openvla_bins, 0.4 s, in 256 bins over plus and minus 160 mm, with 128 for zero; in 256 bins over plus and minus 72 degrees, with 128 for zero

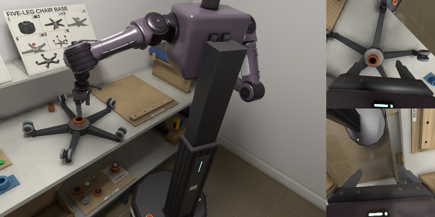R 253 -88 1530, -13 80 58, -64 -51 57, 110. L -409 0 1243, -13 80 58, -14 57 -81, 90. Base. Camera 961, 13 -80 -58

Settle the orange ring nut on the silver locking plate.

done
